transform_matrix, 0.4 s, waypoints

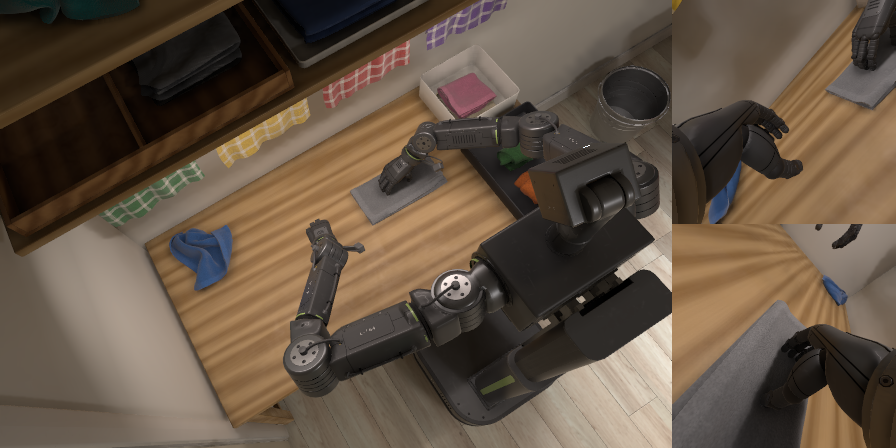R 513 52 817, 0 0 -100, 2 100 0, 64, tips 13 1 105, 18 77 106, 3 77 105, -11 78 102, -23 79 90. L 440 330 938, 7 -2 -100, -98 21 -7, 41, tips 12 -13 104, 18 -67 105, 3 -67 105, -11 -68 103, -24 -69 92. Base. Camera -59 452 2288, 36 -11 -93, -52 -85 -10
right matrix: -1.000 0.023 0.001 0.513 0.023 1.000 0.003 0.052 -0.001 0.003 -1.000 0.817; gripper: 0.064; thumb: 0.013 0.001 0.105; index: 0.018 0.077 0.106; middle: 0.003 0.077 0.105; ring: -0.011 0.078 0.102; little: -0.023 0.079 0.090
left matrix: -0.206 -0.976 0.069 0.440 -0.978 0.206 -0.016 0.330 0.002 -0.071 -0.997 0.938; gripper: 0.041; thumb: 0.012 -0.013 0.104; index: 0.018 -0.067 0.105; middle: 0.003 -0.067 0.105; ring: -0.011 -0.068 0.103; little: -0.024 -0.069 0.092
base: 0.000 0.000 0.000

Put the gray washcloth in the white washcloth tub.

right matrix: -1.000 0.023 0.001 0.513 0.023 1.000 0.000 0.051 -0.001 0.000 -1.000 0.813; gripper: 0.056; thumb: 0.013 0.005 0.105; index: 0.017 0.073 0.105; middle: 0.003 0.072 0.105; ring: -0.011 0.074 0.102; little: -0.023 0.075 0.091
left gripper: 0.042; thumb: 0.013 -0.012 0.104; ring: -0.011 -0.067 0.103
